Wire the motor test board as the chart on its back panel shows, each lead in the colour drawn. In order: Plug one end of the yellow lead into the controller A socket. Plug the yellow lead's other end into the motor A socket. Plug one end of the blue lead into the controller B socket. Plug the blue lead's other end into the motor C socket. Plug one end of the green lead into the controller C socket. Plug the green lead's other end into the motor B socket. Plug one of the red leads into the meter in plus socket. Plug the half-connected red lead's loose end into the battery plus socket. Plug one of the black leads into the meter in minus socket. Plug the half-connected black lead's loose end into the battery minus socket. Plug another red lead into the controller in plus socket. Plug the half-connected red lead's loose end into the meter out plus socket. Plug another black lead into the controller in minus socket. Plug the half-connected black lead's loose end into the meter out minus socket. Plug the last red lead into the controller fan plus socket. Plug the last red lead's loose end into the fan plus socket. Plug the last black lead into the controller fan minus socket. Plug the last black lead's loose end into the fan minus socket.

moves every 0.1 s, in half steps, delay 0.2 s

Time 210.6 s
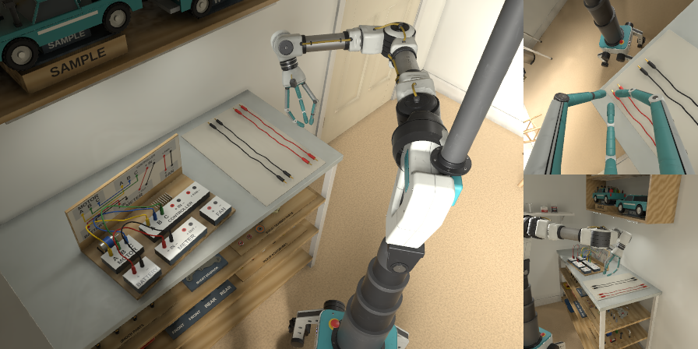C547 R555782579534587463422548540021t500483699i514508700m485509699e619702587

hold
hold
R500510496500504496500
R496526496498508490500
R492552496499514482500
R488570496497520476500
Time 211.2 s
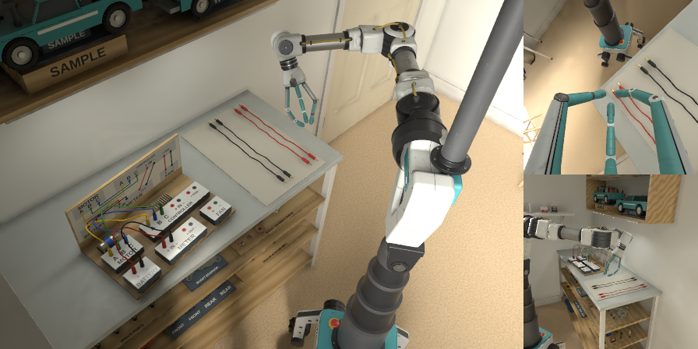C547 R555783579535586463423549541021t500483699i514508700m485509699e618703587

R488584496497524470500
R488592496497524468500
R490600496497520472500
R492602496499516480500
R498586496500510488500
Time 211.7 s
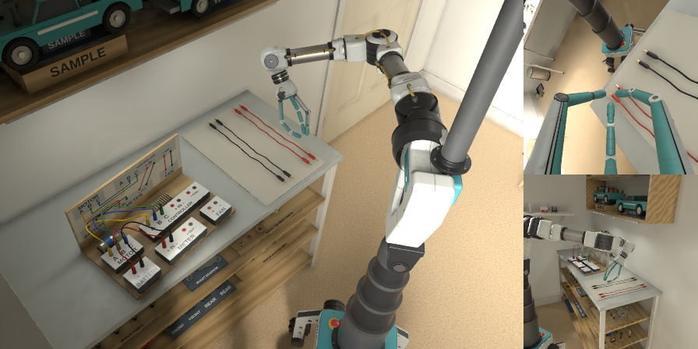C547 R553799578545577454441564550021t500483699i514508700m485509699e602713586

R502564496
R502534498
R502514498
hold
hold
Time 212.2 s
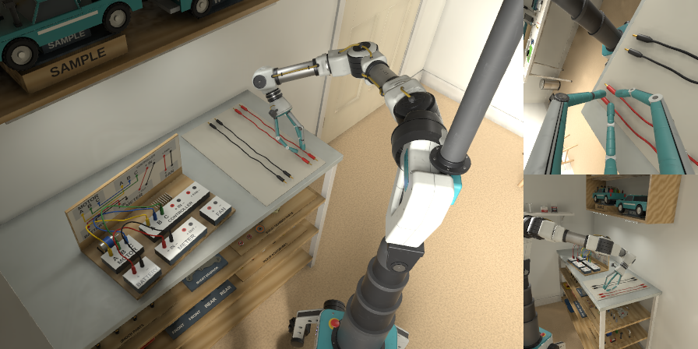C547 R552814578548573451449568553021t500483699i514508700m485509699e596719584

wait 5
R500496498
hold
hold
R502496496
hold
hold
hold
R510506488500502500500
R521518479
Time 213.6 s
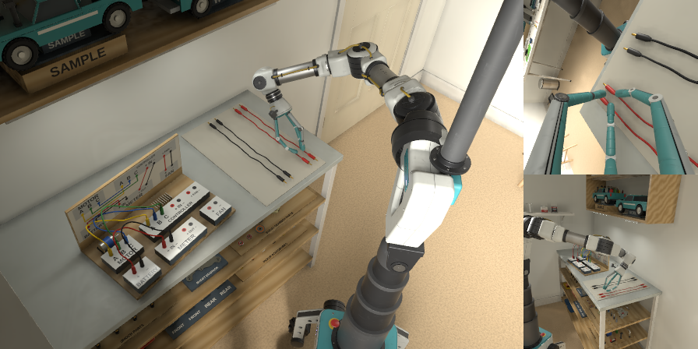C547 R552814578548573451449568553021t500483699i514508700m485509699e596719584

R531528471500504500500
R533532469
R527528473
R519524481
R508514488
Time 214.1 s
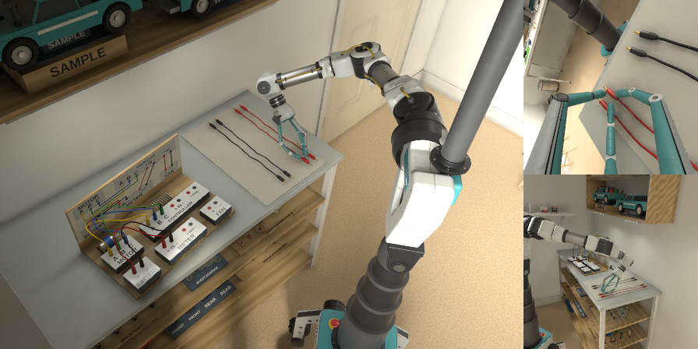C547 R556819574547573450450568553021t500483699i514508700m485509699e600720584

hold
Rm500501501
hold
Ri501503501
Ri501504501m500503502
Rt500506500i486494497m514494497
Ri481493493m518492493
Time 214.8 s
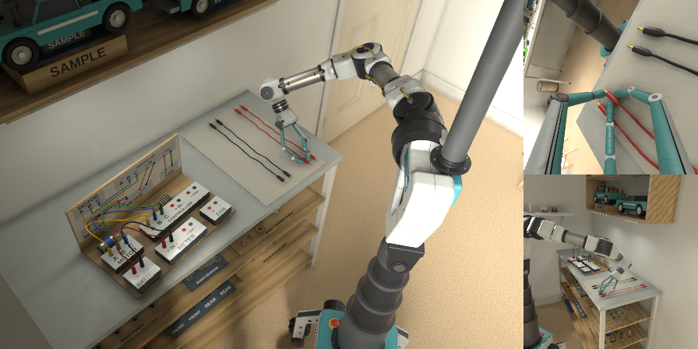C547 R558821572547573450450568554019t500483699i514506699m486506699e600720584

Rm516493493
Ri486497494m514497494
Rt500503500i487499495m514499495
Rt500504499
Rt500504499
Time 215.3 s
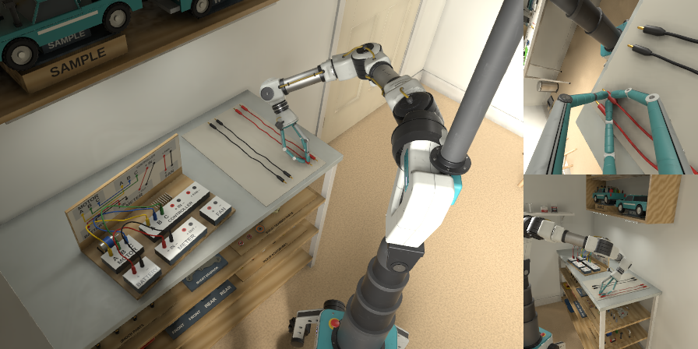C547 R558822572547573450450568554008t500488700i509502698m490502698e600720584

hold
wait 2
R513486486504500504500
R525478473508500508500
R540476460517500517500
R548482450523500523500
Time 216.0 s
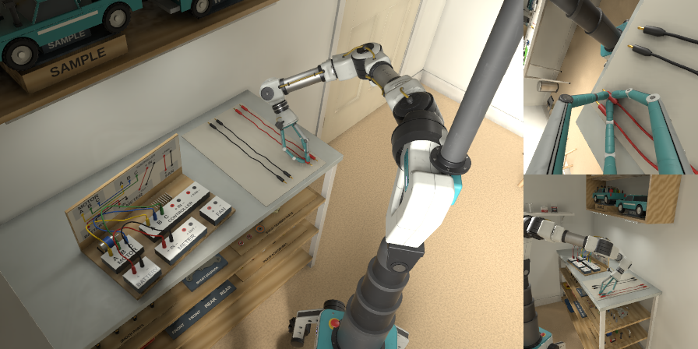C547 R558821571546574451449567554007t500490699i510503698m491503698e604718585

R552488446529500527500
R556492442531500529500
R556494440531500531500
R554496440531500533500
R550504444531498531500
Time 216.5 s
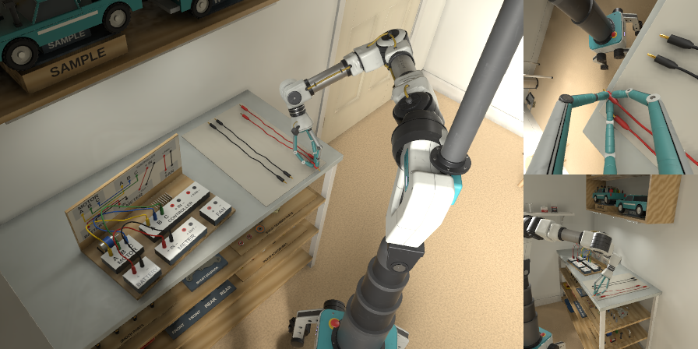C547 R568820562532589467439546565007t500490699i510503698m491503698e625704587

R546514448529498531500
R534530459527500529500e540476490
R523546469525500527500
R517560479525500525500
R515564483523498523500
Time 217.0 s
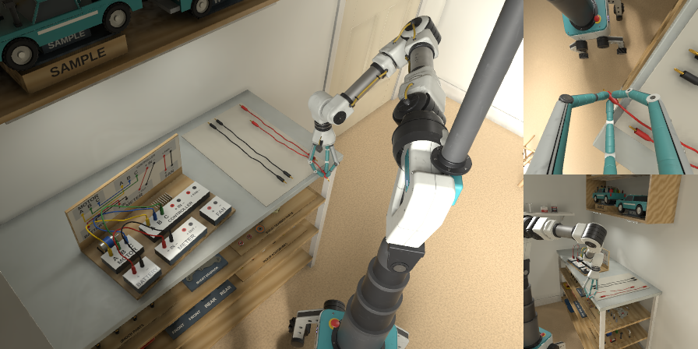C547 R576824553511599489432516572007t500490699i510503698m491503698e637696585

R513558484519498521500
R509544486515498519500
R504526490
R502512496506500506500
hold
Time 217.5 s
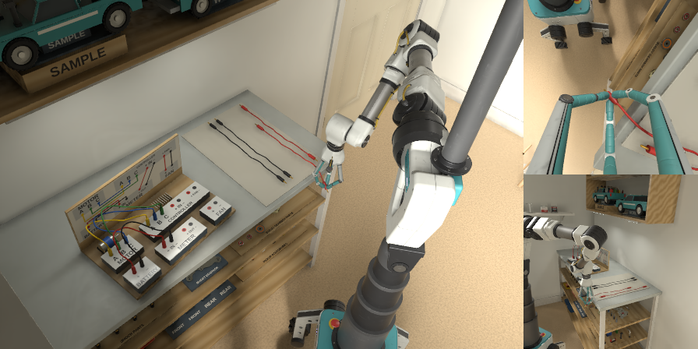C547 R577836551497600504431495572007t500490699i510503698m491503698e634700585

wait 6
R500498498
hold
hold
Rt500499500i493499498m507499498
R500496498t500501500i500500501m500500501
R498498498506500492500t500499500i501501500m499501500
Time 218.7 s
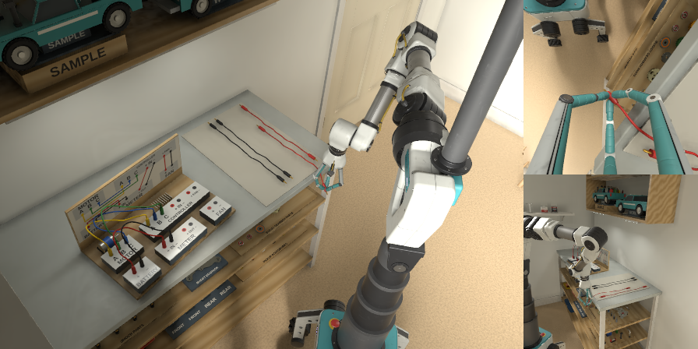C547 R577837551495600505431493572008t500490699i510503698m490503698e634701585

R494498498513500486500t500498500i501501500m499501500
R492500496517500479500t500497500i501501499m499501499
R490500496521502477500t500497500i502501500m498501500
R490500494521502477500t500490500i508505500m492506500
R492498494519500479500t500490500i508506501m492506501
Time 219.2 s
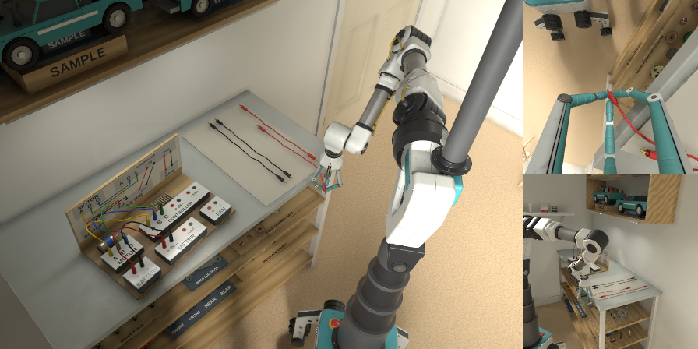C547 R577837552505599513430494572013t500487699i512505698m488504698e628707586

R496498496513500484500i505505501m495505501
hold
hold
hold
hold
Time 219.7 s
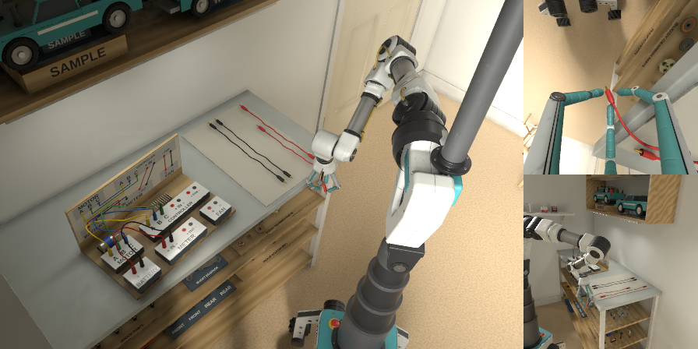C547 R576837552515597521430495571031t500477699i519511699m481511699e621714586

R500498500t500505500i496498500m504498500
hold
Rt500505500
Rt500505500i496498500m503498500
Rt500505500m503498500
Rt500505500i497498500m503498500
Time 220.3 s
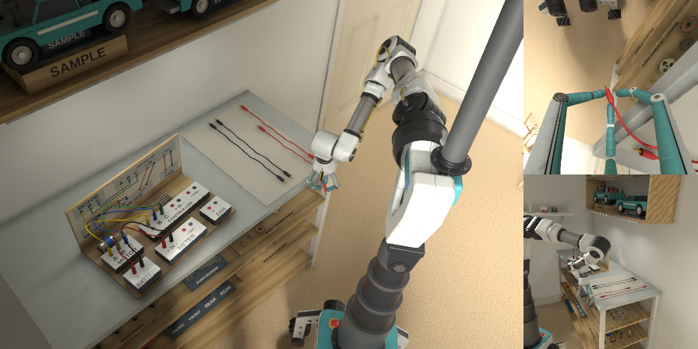C547 R576837552515597521430495571022t500483699i516509699m485509699e621714586

Rt500505500i497498500m503498500
Rt500505500i497498500m503498500
Rt500505500i497498500m503498500
Rt500501500i500501500m504498500
Rt500504498i494497498m505497498
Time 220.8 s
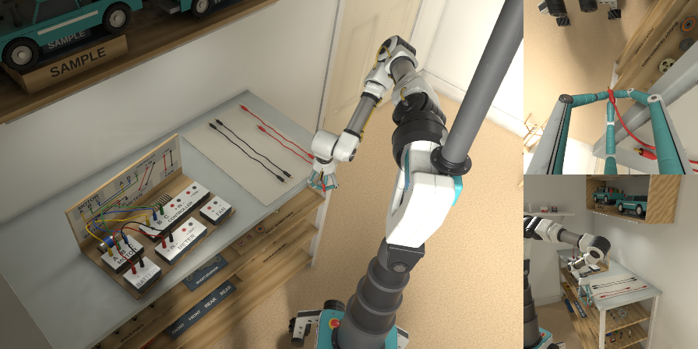C547 R576837552515597521430495571010t500491700i511506699m489506699e621714586

Rt500509496i488493495m511494495
Rt500513495i482490493m515492493
Ri483490493
Rt500510496
Rt500505498i488493495m510497497
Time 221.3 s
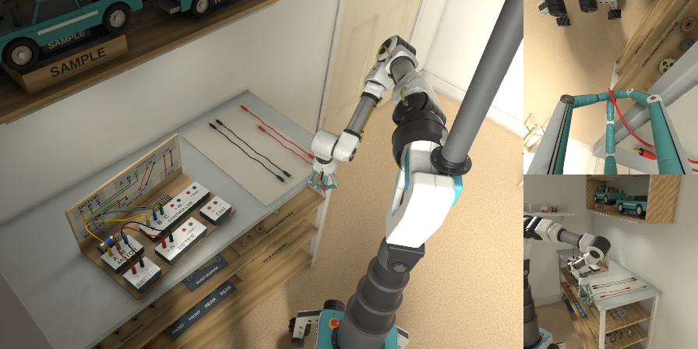C547 R576837552515597521430495571005t500494698i510506699m491504698e621714586

R502490498500500498500
R504478494496502492500
R504456492493506484500i488494495
R504434492489508476500
R498412498485506475500
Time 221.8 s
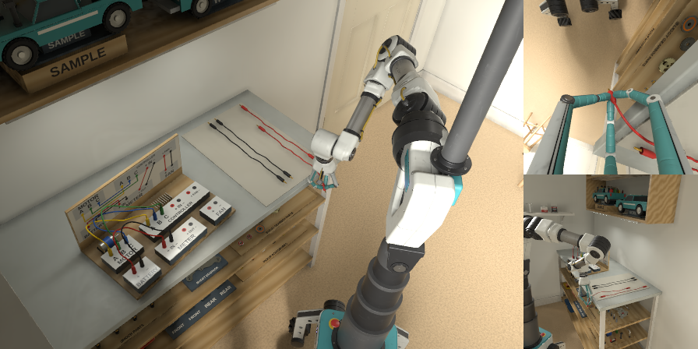C547 R577835552518596520431498572006t500494698i511505699m491505699e621713586

R490394510481500481500
R477386525478492491500
R464382541480482503500
R456384550483476513500
R450384554487472520500
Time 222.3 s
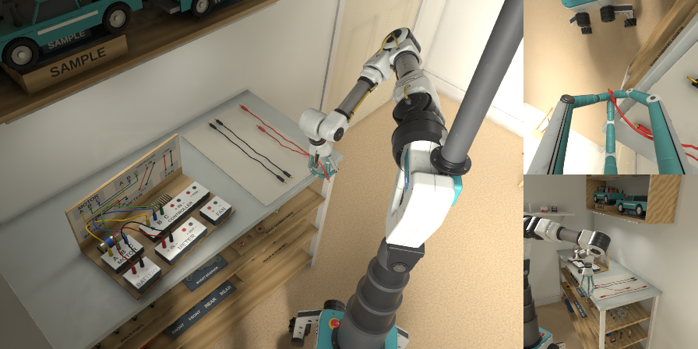C547 R575816554530595508431515571006t500494698i511505699m491505699e627704586

R450384554493472524500e569458485
R450384554499470524500i487494495m511498496
R450386554501470524500
R450386554501470522500
R448386554499472518500
